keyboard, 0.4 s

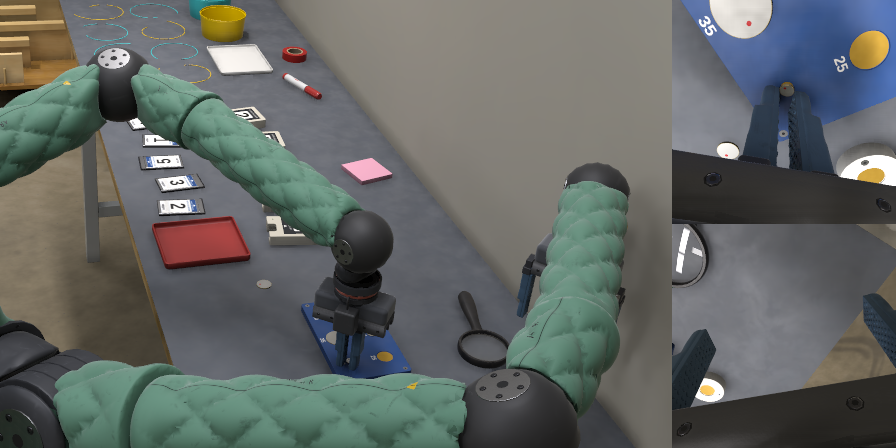R 398 837 1163, 0 100 0, 86 0 -52, 110. L 103 959 1202, 0 100 0, 93 0 -36, 9. Camera 984, 5 52 86, 100 -9 0

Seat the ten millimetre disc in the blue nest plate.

L> z15
